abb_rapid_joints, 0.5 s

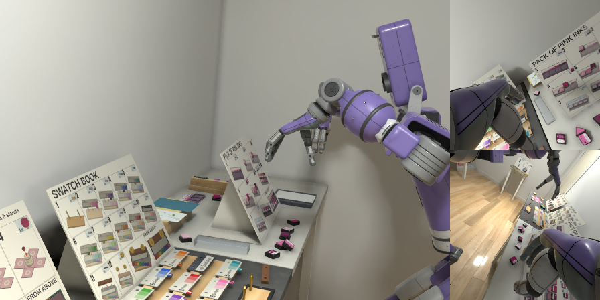R joints 117 61 -61 127 112 -75 -11, 378 -110 243, 0 0 -100, 17 99 0, 37, tips 15 21 125, 24 73 125, 6 73 125, -10 40 66. L joints 53 94 8 121 90 -82 32, 427 363 292, 0 0 -100, -100 0 0, 96, tips 15 12 123, 21 -106 124, 4 -106 125, -13 -107 122. Torso joints 363. Base. Camera 259 1899 625, 22 -95 -21, -97 -24 8
T_ROB_R: MoveAbsJ [116.9,60.8,-60.9,127.4,111.5,-74.9,-11.1], vmax, fine, tool0;
T_ROB_R: g_MoveTo 36.9;
T_ROB_R: Set_thumb [14.6,20.8,124.5];
T_ROB_R: Set_index [23.7,72.7,125.2];
T_ROB_R: Set_middle [6.1,72.6,124.8];
T_ROB_R: Set_ring [-9.9,40.3,66.2];
T_ROB_L: MoveAbsJ [53.4,94.4,8.4,120.8,90.4,-82.3,31.7], vmax, fine, tool0;
T_ROB_L: g_MoveTo 96.0;
T_ROB_L: Set_thumb [15.1,12.0,123.1];
T_ROB_L: Set_index [21.1,-105.7,124.2];
T_ROB_L: Set_middle [4.0,-106.2,125.3];
T_ROB_L: Set_ring [-12.5,-106.9,121.5];
Set_torso [363.1];
Set_base [0.0,0.0,0.0];

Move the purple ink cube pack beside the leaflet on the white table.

T_ROB_R: MoveAbsJ [116.9,60.6,-60.9,127.2,111.5,-74.9,-11.1], vmax, fine, tool0;
T_ROB_R: g_MoveTo 36.8;
T_ROB_R: Set_thumb [14.7,20.7,124.6];
T_ROB_R: Set_index [23.7,72.6,125.2];
T_ROB_R: Set_middle [6.1,72.5,124.8];
T_ROB_R: Set_ring [-9.9,40.3,66.3];
T_ROB_L: MoveAbsJ [53.1,94.6,8.4,120.7,90.4,-82.0,31.6], vmax, fine, tool0;
Set_base [33.0,-60.9,14.6];
